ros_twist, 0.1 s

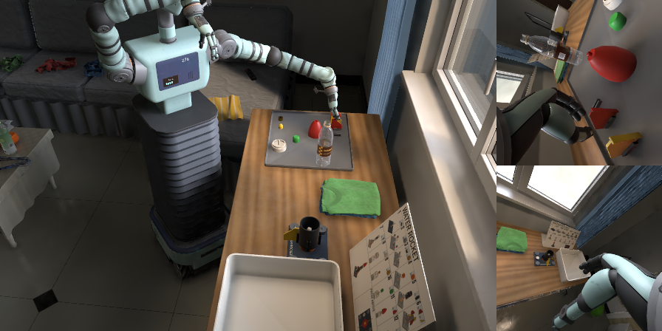R 406 -10 643, 0 0 -100, 100 0 0, 81, tips 13 -10 103, 18 89 104, 3 90 105. L 321 705 82, 24 32 -92, -80 61 0, 21, tips 12 -22 104, 17 -56 105, 3 -56 106. Base. Camera 1607 -598 1242, -66 40 -63, 53 84 -2

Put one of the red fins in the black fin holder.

right_twist: {linear: {x: 0.000, y: 0.000, z: 0.000}, angular: {x: 0.00, y: 0.00, z: 0.00}}
right_gripper: {position: 0.081}
right_thumb: {thumb_x: 0.000, thumb_y: 0.000, thumb_z: 0.000}
right_index: {index_x: 0.000, index_y: 0.000, index_z: 0.000}
right_middle: {middle_x: 0.000, middle_y: 0.000, middle_z: 0.000}
left_twist: {linear: {x: 0.001, y: 0.001, z: -0.006}, angular: {x: 0.03, y: -0.02, z: -0.04}}
left_gripper: {position: 0.021}
left_thumb: {thumb_x: 0.000, thumb_y: 0.000, thumb_z: 0.000}
left_index: {index_x: 0.000, index_y: 0.000, index_z: 0.000}
left_middle: {middle_x: 0.000, middle_y: 0.000, middle_z: 0.000}
cmd_vel: {linear: {x: 0.000, y: 0.000}, angular: {z: 0.00}}
